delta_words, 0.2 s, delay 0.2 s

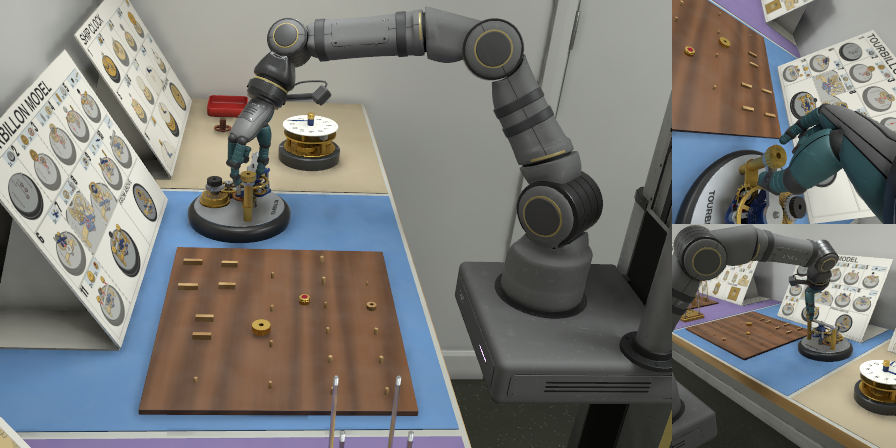R -107 515 1107, 0 100 0, -61 0 -79, 26, tips 12 12 104, 13 66 105, 6 36 62. Base. Camera 1477, 3 47 88, 100 -6 0

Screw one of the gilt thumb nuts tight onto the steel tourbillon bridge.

R right 0 ccw 1 close 5t500504500i500496500m500501500 B500500500
